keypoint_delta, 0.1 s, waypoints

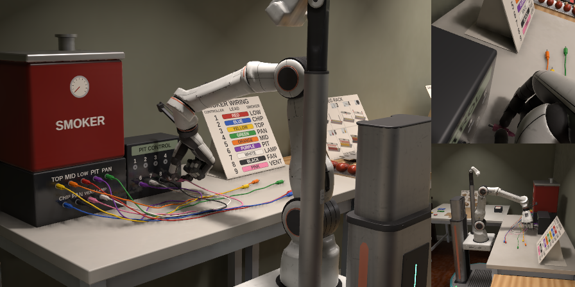R -114 481 1891, -40 91 5, 71 27 65, 0, tips 26 52 155, 26 79 157, 10 64 90, -14 61 81, -31 59 73. Base. Camera 522, 0 18 98, 100 0 0

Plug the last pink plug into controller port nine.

R491500506499500502498500502t502505498i501496498m500500499r499501499l500500500 B501500500
